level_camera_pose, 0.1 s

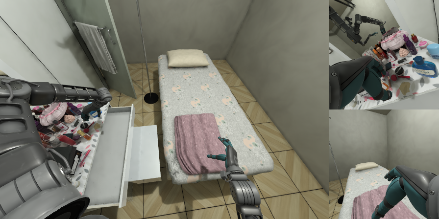R 275 605 188, -35 73 58, 63 -28 73, 96, tips 15 -12 123, 21 106 124, 4 106 125, -13 107 122. L -502 651 419, -18 97 -13, 94 21 28, 50, tips 15 -14 124, 21 -79 126, 4 -80 125, -12 -80 122. Base. Camera 1562, 0 81 59, 100 0 0
R569651297465573558563472573096t500500500i500500500m500500500r500500500 L375663355482597487594521528050t500500500i500500500m500500500r500500500 B500500500

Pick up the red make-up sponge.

L365669355480596479591526533050
